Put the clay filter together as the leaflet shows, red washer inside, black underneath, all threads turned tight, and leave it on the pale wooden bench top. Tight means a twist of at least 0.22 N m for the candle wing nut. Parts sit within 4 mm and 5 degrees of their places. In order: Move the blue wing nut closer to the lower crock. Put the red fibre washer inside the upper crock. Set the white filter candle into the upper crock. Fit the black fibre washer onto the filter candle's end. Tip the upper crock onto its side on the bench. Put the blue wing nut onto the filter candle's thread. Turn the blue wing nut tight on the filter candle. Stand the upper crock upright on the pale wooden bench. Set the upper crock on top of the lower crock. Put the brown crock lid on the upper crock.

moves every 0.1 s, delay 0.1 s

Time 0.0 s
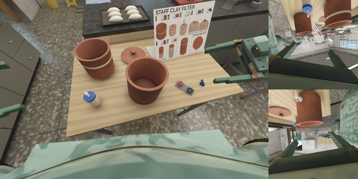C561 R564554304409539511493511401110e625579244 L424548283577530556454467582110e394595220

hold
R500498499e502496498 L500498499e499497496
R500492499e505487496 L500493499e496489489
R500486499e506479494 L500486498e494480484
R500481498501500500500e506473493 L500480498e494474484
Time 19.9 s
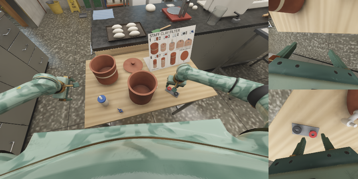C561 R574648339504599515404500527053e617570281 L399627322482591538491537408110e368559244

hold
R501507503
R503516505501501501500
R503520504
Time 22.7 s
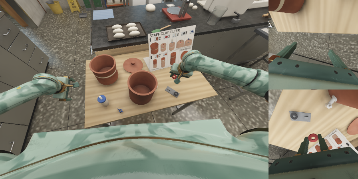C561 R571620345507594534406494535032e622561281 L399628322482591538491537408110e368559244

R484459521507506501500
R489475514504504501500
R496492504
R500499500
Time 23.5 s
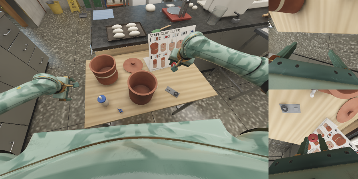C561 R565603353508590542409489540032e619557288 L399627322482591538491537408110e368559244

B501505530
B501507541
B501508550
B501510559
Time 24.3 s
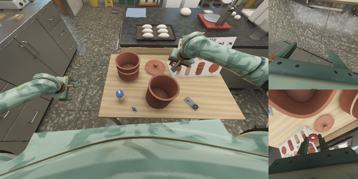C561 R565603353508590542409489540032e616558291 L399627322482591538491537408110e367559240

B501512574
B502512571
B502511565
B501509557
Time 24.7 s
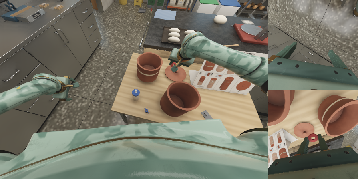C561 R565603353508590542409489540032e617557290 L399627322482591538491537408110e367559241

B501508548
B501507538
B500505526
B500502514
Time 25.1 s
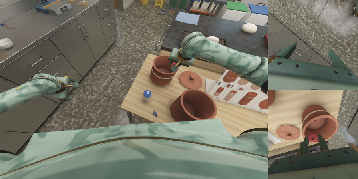C561 R565603353508590542409489540032e619557288 L399628322482591538491537408110e368559245

hold
hold
hold
hold
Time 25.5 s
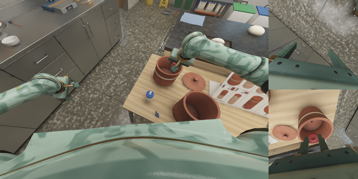C561 R565603353508590542409489540032e618557287 L399627322482591538491537408110e368559244

R502514510496503501500
R504530519492505501500
R503536521491506502500
R500537519491506502500
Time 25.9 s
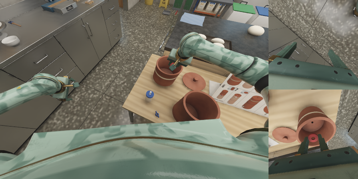C561 R566612358508594534412491546032e613561291 L399627322482591538491537408110e368559244

R496538514490507501500
R494539508490507501500
R494539503491506501500
R496537500493505500500
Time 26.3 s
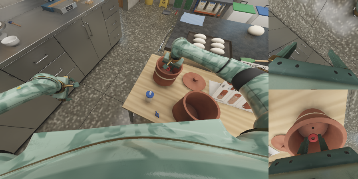C561 R565629364508598518417497556032e602568297 L399628322482591538491537408110e368559244

R498523499497503500500
hold
hold
hold
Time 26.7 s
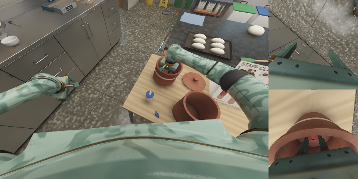C561 R564637364509599513419499559032e599570298 L399627322482591538491537408110e368559244

R500500499
hold
hold
R507515509
R512530518499500500500
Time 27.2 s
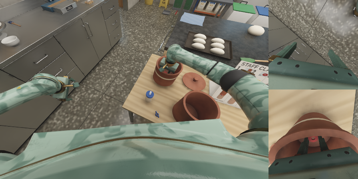C561 R565640365509599513419499559032e597571298 L399627322482591538491537408110e368559245

R508529513
R503521504
R501512500
R500505499501500500514
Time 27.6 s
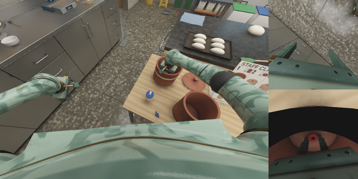C561 R568649369509599512419500559032e592574299 L399628322482591538491537408110e368559244

hold
R500501500
hold
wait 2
R500480500 L522501504500498496493
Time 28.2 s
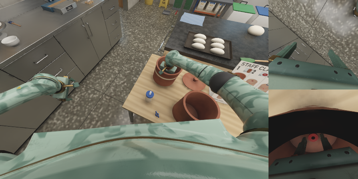C561 R568650369509599513419499559046e592575299 L399628322482591538491537408110e368559245

R500459500 L544502508500496492485
R502451501502502500500 L553502509500495491500
R502451501504503501500 L553502507500495491492
R502451499506505503500 L552501506500495491500
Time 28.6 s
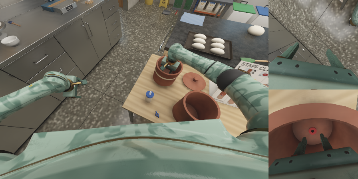C561 R568636369509599515420498560046e597570299 L415629325489592537499537407095e373568251

R503452495508507504500 L552500505499495491493
R502456485509508505500 L553501503499495491500
R499462475509507505500 L552500502499495491500
R495472466508507505500 L551499500498494491500
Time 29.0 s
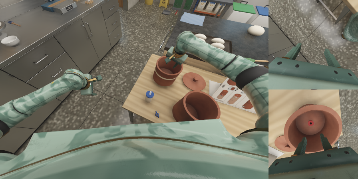C561 R568614364505596527427485567046e612561292 L441629327500593536513535407080e387581262

R492481460507507505500 L552499499498494491500
R490490456506506505500 L552498499498495492500
R488496454505505505500 L552497497497495492500
R487499455504505504500 L552497495496495492500
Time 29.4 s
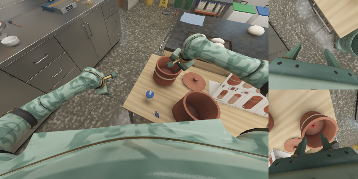C561 R565607349502593537434474570046e620559285 L461629327508594533524531408080e397587269

R487501458504504504500 L552496495496495492500
R492501474502503503500 L551496494496495492500
R497500490 L551496492496495492500e537512508
L550495491496495492500
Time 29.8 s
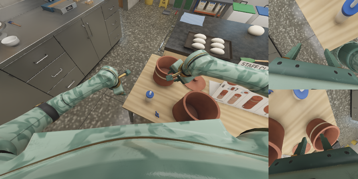C561 R560607332500591542440466573046e625559278 L487628324518594528536520409080e418594276

L550495490495495492500
L550494488495495493500
L550493487495495493500
L550492487495495493500
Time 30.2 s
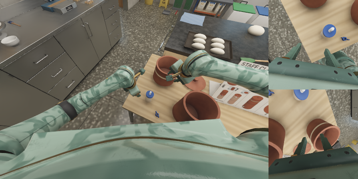C561 R560607332500591542440466573046e625559278 L507626320525594523544510411080e430596278

L546493487495496493500
L528495491497498495500
hold
hold
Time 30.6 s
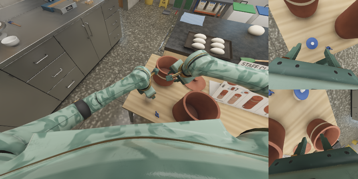C561 R560607332500591542440466573046e624559278 L525623315532593519550500413080e444596279

hold
L500500500
hold
hold
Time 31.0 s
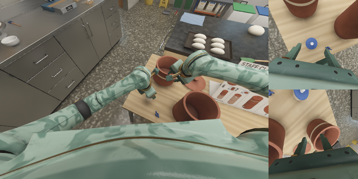C561 R560607332500591542440466573046e624559278 L525623315533593519550500413080e444596279

hold
hold
L501510502
L502520505
L502523506
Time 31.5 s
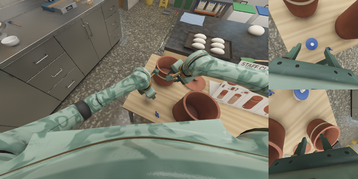C561 R560607332500591542440466573046e624559278 L526628316532593518550500413080e444597278

L503522506
L505523505
L507523504500499500500
L508523504
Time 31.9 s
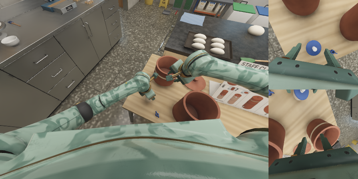C561 R560607332500591542440466573046e624559278 L528638319532593518550500414080e446597277

L508522504501500500500
L505515503
L502506501
L500501500
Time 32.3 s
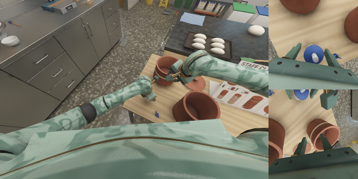C561 R560607332500591542440466573046e624559278 L530645320532593519550500413080e448598276

L500500500
L500500500500500500460
L500499500500500500460
L500499500500500500460
L500500500500500500460
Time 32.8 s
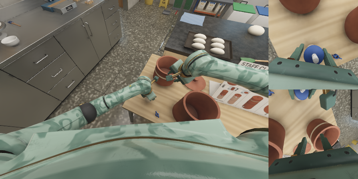C561 R560607332500591542440466573046e624559278 L530645320532593519550500413054e449598276

L500500500500500500490
L500500500500500500490
L500500500500500500490
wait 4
L500487500500496496500
L501474501500493492500
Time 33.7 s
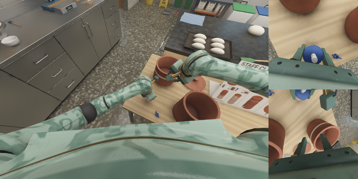C561 R560607332500591542440466573046e624559278 L530645320532593519551500414053e449598276

L501475502500491489500
L501481503500489487500
L500483505499488486500
L500483507498488486500
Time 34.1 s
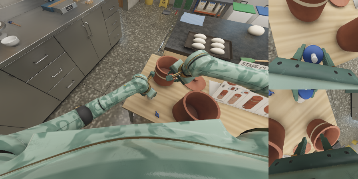C561 R560607332500591542440466573046e624559278 L531635321545586525563490423053e444600274

L499483507498488485500
R500500500500503501507 L498483507498489485500
R500500499500518508500 L497483508498489485500
R500500499500533516510 L497483509497489485500
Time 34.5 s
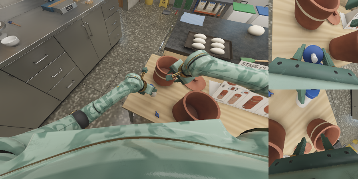C561 R560607332500591542445465576053e624559278 L530628325558575531571472435053e440603269

R500500500500540519500 L497482509496490484500
R500499500499542519508 L496483509496491484500
R499499499499542520500 L495484510496492484500
R499500499499542520507 L494485510496492483500
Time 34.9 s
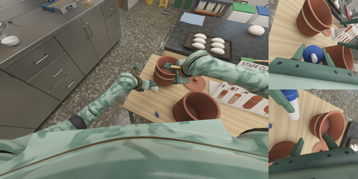C561 R560607332500591542510458590069e624560278 L529620329570561536570451449053e437605264

R500500500499542519500 L494486510495492483500
R498499502499539519500e500499501 L493486510494493484500
R491492511497523518500 L493487510494493484500
R484485521496507517500 L493488509494494483500
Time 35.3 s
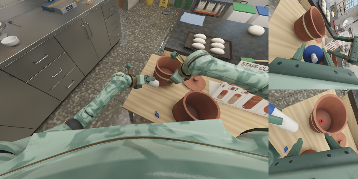C561 R558606334495591541571475566076e624561278 L526614334580544541558428463053e434606260

R480483523496500517500 L492489509494495483500
R480483522495499518500 L491490509494495483500
R481485519495498518500 L491491508494496483500
R483487517495498517500 L491492508493497483500
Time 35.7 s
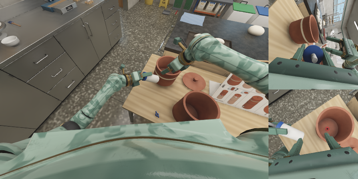C561 R550600343474590535575496566076e622560281 L523610338586528543542413473053e432607258

R483488515494499517500 L491493508493497482500
R484490512494499517500 L490494508493498483500e498501496
R485492509494498516500 L489495507493499483500
R486493507493498516500 L490495507493499482500
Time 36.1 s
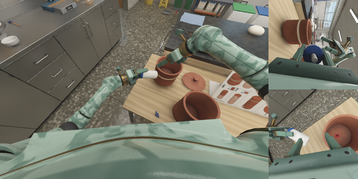C561 R543595350450583526571521567076e620562284 L519607341589510544518403485053e429607257

R487495505493499516500 L490496506493499482500
R488496503493499517500 L490496505492500483500
R489498500492498516500 L490496505492502483500
R489500498492497516500 L490497505493502482500
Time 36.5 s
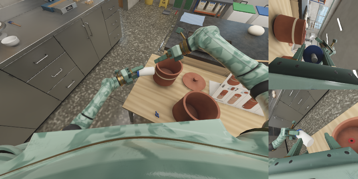C561 R538593352430570516561545565076e617565285 L514606344589491544492400497053e433608255

R490501496492497516500 L490498504493502482500
R492502493491497515500 L491498503493503484500
R493504491491497515500 L495498502496502490500
R493506489491497515500
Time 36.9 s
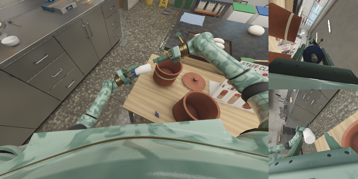C561 R534593350415553505545566560076e614571284 L510605346587474543468406508053e439609254

R494508486490496515500 L500499500
R496508486491496513500
R498506491495498508500
hold
